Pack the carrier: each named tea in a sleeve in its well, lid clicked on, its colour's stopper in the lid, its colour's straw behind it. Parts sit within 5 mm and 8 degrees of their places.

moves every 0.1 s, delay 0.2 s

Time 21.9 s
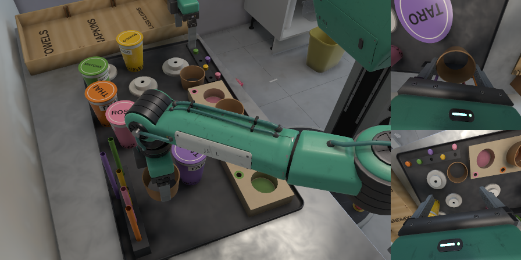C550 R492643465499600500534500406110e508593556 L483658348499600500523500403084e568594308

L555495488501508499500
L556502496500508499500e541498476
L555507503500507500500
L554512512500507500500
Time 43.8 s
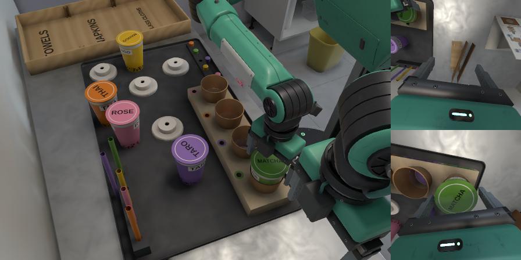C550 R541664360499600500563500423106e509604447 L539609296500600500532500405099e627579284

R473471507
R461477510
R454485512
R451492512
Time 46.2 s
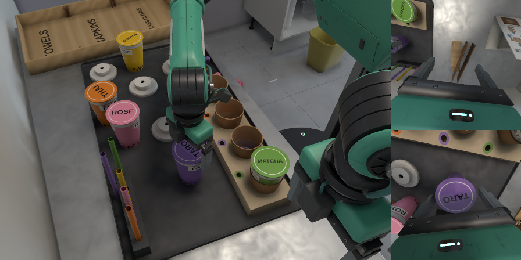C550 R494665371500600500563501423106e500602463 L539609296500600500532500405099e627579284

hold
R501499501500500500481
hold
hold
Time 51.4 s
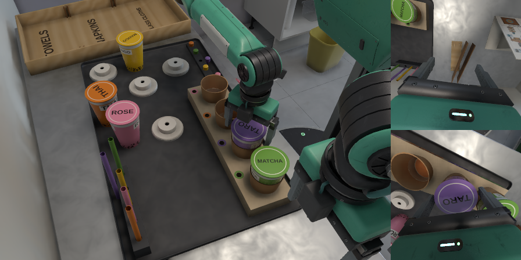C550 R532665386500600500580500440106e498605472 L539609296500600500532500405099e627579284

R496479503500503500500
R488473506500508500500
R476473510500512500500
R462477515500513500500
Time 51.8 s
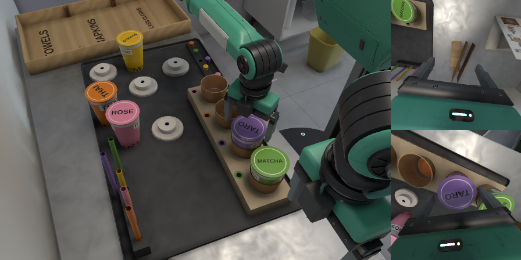C550 R530657387500600500577500436106e496601474 L539609296500600500532500405099e627579284

R453483518500512500500
R450487519500511500500
R450491519500510500500
R449493519500509500500
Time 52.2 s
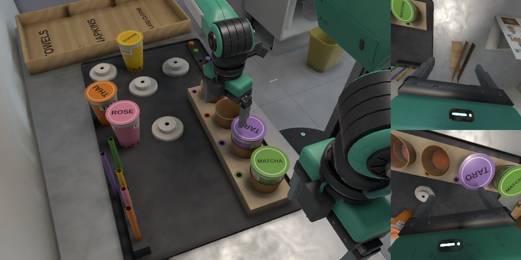C550 R511649394500600500564500423106e493596485 L539609297500600500532500405099e627579284

R449495519500509501500
R449496519500508501500
R449497519500508501500
R449498519500508500500
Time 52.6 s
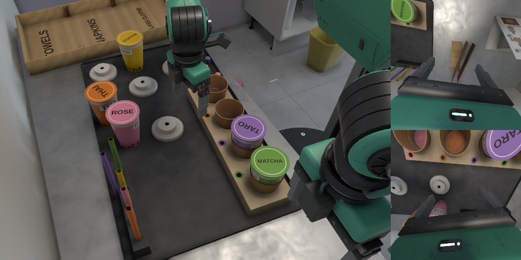C550 R489647402500600500553500415106e492594495 L539609296500600500532500405099e627579284

R449500519500508500500
R449501519500508501500
R449502519500509501500
R449503519500509501500
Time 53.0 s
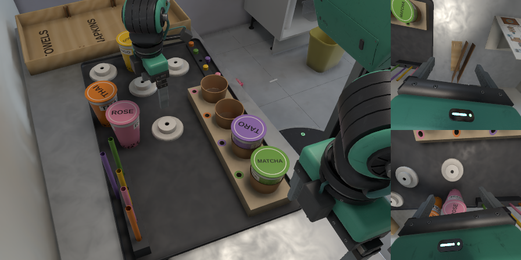C550 R467647410500600500543500410106e492594500 L539609296500600500532500405099e627579284

R450505519500510501500
R450507519500510501500
R454510518500511500500
R460512515500512500500
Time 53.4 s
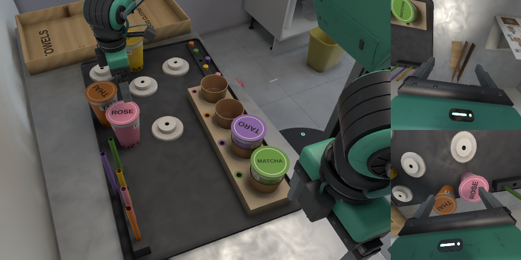C550 R445650418500600500529500404106e492594499 L539609296500600500532500405099e627579284

R471512511500511501500
R485510507500509502500
R495507504500506501500
R499505502
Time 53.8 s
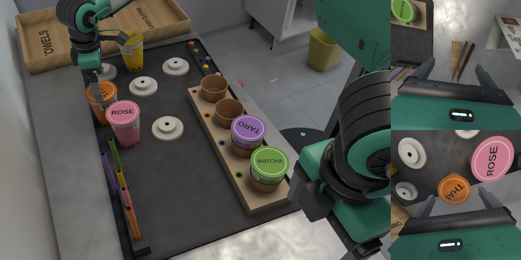C550 R432655423500600500514500401106e492596495 L539609296500600500532500405099e627579284

R501503500500501500500
hold
hold
hold
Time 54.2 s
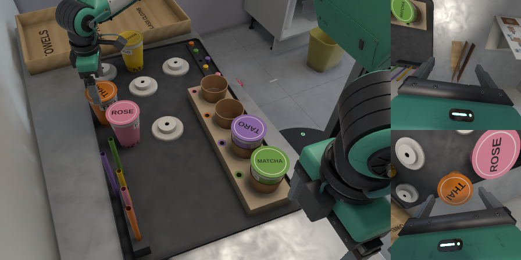C550 R431656423500600500511500401106e492597494 L539609296500600500532500405099e627579284

R501506503499500501500
R502514503
R502519503
R501517502
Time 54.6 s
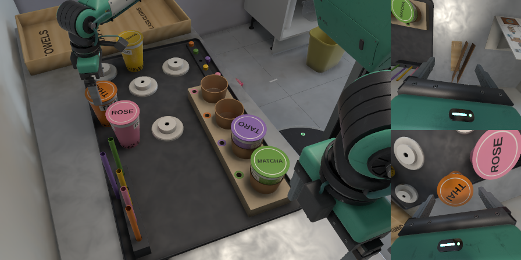C550 R432659424499600500511500401106e492599495 L539609296500600500532500405099e627579284

R501513501
R501506501
R501502501
hold
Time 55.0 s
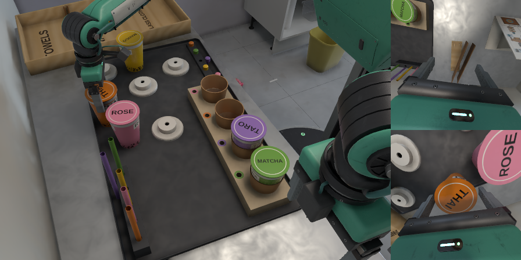C550 R432665424499600500511500401106e493601495 L539609296500600500532500405099e627579284

hold
R501499502500500500481
hold
hold
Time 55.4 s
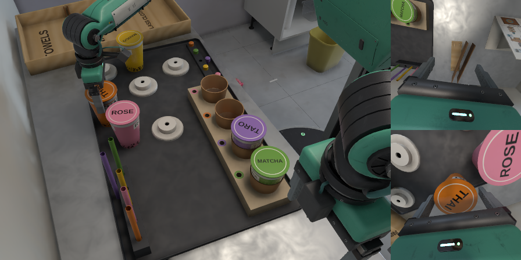C550 R432666424499600500511500401091e493602495 L539609296500600500532500405099e627579284

R500499501500500501495
hold
hold
R501491502500499500500
R503483503500497500500
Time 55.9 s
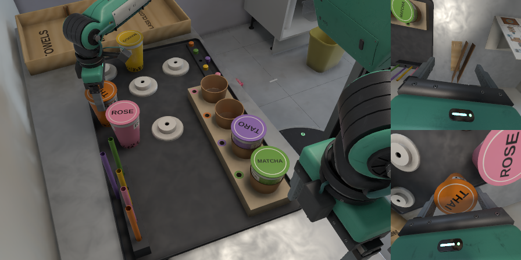C550 R432666424499600500511500401090e493601495 L539608296500600500532500405099e627579284

R513472507499493500500
R526465512499488500500
R537466517500487500500
R545471518500488500500
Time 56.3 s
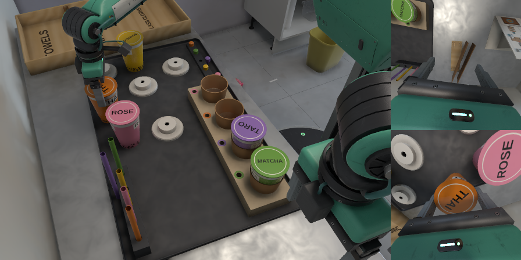C550 R435658426499600499518500402090e492597503 L538609296500600500532500405099e627579284

R550476516500489499500
R551478513500489499500
R553480510500490499500
R554482507500490499500
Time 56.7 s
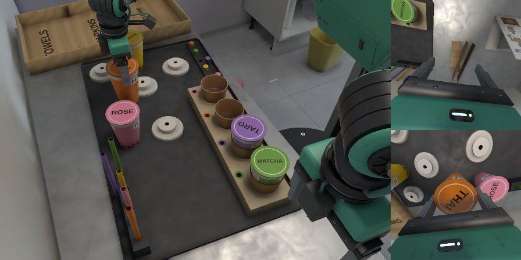C550 R454647432499600499536500407090e493593519 L539608297500600500532500405099e627579284

R555484503500490499500
R555485499500491500500
R556487493500491500500
R555488489500490499500
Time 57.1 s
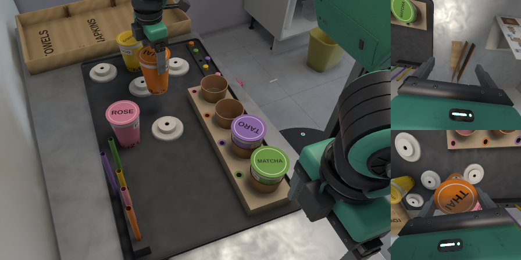C550 R477641434499600499549500413090e495591525 L539608297500600500532500405099e627579284

R554490484500490499500
R553491480499490500500
R552494477499489500500
R549496475500488500500
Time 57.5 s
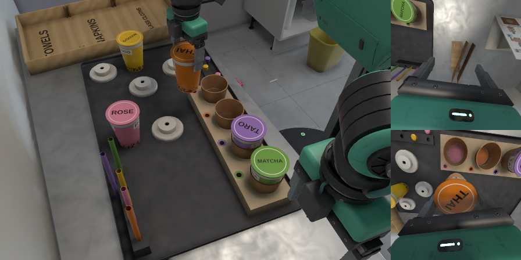C550 R499637428499600499561500420090e493590519 L539609296500600500532500405099e627579284

R543500475500487499500
R535504478500487499500
R522506486500490500500
R511506494499493500500
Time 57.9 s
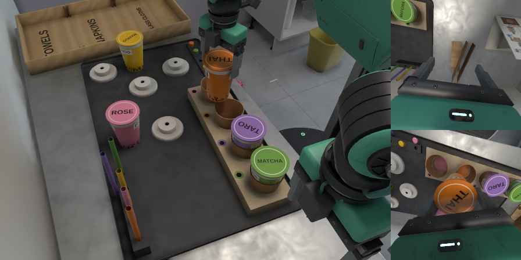C550 R519637416500600499574500433090e492591503 L539609296500600500532500405099e627579284

R504504499499495500500
R501502501
R501500501
hold
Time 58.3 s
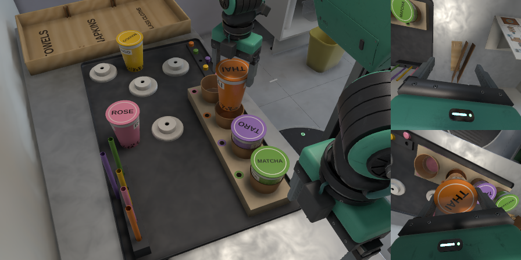C550 R523640413499600499581500441090e492592501 L539608297500600500532500405099e627579284

hold
hold
R501505501
R501514501
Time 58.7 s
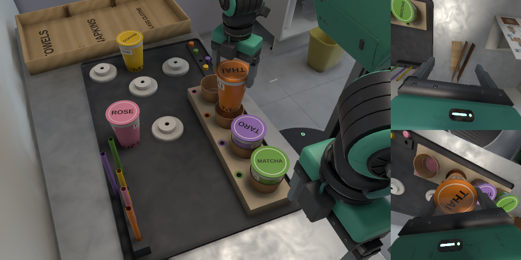C550 R523641413499600499581500441090e492593500 L539609296500600500532500405099e627579284

R501525501
R501533501
R501536501
R501532501
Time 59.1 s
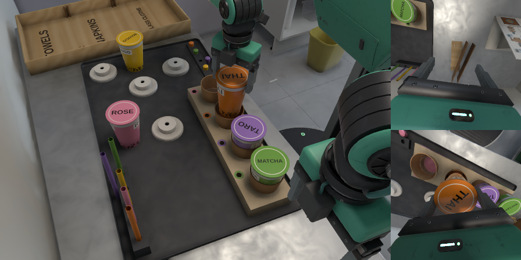C550 R523649413499600499580500441090e492599501 L539609296500600500532500405099e627579284

R501524501
R501516502
R501508501
R501504501
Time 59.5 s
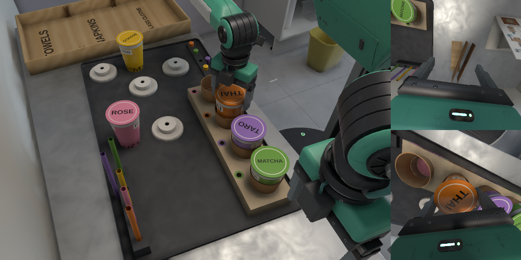C550 R523663413500600499580500441090e493605501 L539609296500600500532500405099e627579284

R501501501
hold
hold
hold
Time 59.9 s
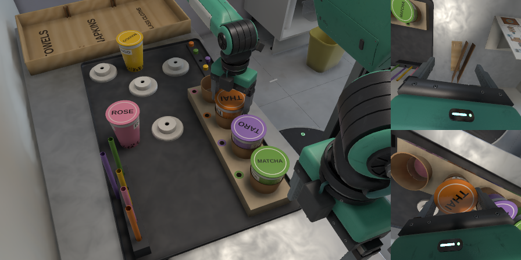C550 R523665413499600499580500441090e493606501 L539609296500600500532500405099e627579284

R500499501500500500516
hold
hold
R501499502
R501495502
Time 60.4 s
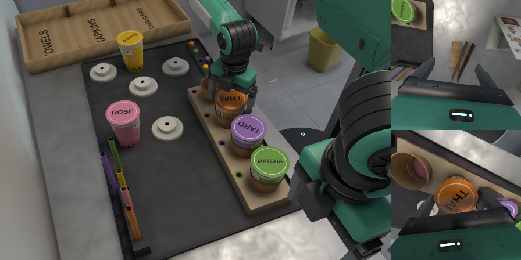C550 R523665413499600499580500441106e493606501 L539609296500600500532500405099e627579284

R500488501
R493479500500502500500
R481472498501505500500
R468472496500507500500
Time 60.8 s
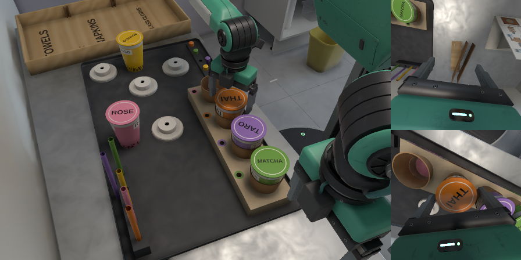C550 R522660413499600499580500440106e493603501 L539609296500600500532500405099e627579284

R458477495500506500500
R451483494500506500500
R449488493500505500500
R448492492500505501500
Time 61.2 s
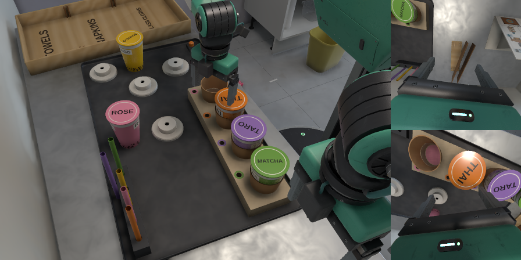C550 R505650410500600500574500433106e492597502 L539609296500600500532500405099e627579284

R448495492500505501500
R448497493500504501500
R448499493500504501500
R448502493500505501500
